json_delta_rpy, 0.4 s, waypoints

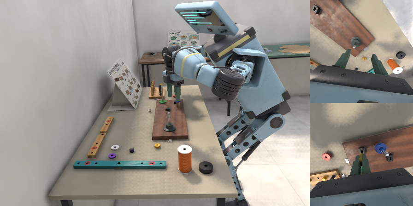R 396 -26 98, -1 0 -100, 0 100 0, 6. L 414 333 212, 0 1 -100, -51 86 0, 62. Base. Camera 420 1377 617, 8 -92 -38, -100 -5 -7

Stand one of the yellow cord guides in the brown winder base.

{"right": {"position": {"x": -0.9, "y": 1.1, "z": -16.7}, "rotation": {"roll": 0.3, "pitch": -0.1, "yaw": 0.1}, "grip": 0.00}, "left": {"position": {"x": 0.0, "y": -0.3, "z": 0.1}}}
